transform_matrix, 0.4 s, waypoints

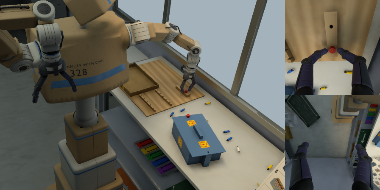R 266 -221 510, 0 0 -100, 0 100 0, 126, tips 0 -74 146, 0 74 147. L -18 704 44, 0 -1 -100, 0 100 -1, 26, tips 0 22 146, 0 -21 146. Base. Camera 1201 -495 1222, -66 46 -59, 53 84 7
right matrix: -1.000 0.002 -0.003 0.266 0.002 1.000 0.000 -0.221 0.003 0.000 -1.000 0.510; gripper: 0.126; thumb: 0.000 -0.074 0.146; index: 0.000 0.074 0.147
left matrix: -1.000 0.000 0.001 -0.018 0.000 1.000 -0.006 0.704 -0.001 -0.006 -1.000 0.044; gripper: 0.026; thumb: 0.000 0.022 0.146; index: 0.000 -0.021 0.146
base: 0.000 0.000 0.000

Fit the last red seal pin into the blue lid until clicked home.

right matrix: -1.000 0.002 -0.001 0.266 0.002 1.000 -0.001 -0.221 0.001 -0.001 -1.000 0.510
left matrix: -1.000 0.000 0.001 -0.018 0.000 1.000 -0.005 0.704 -0.001 -0.005 -1.000 0.044; gripper: 0.000; thumb: 0.000 0.014 0.146; index: 0.000 -0.012 0.147
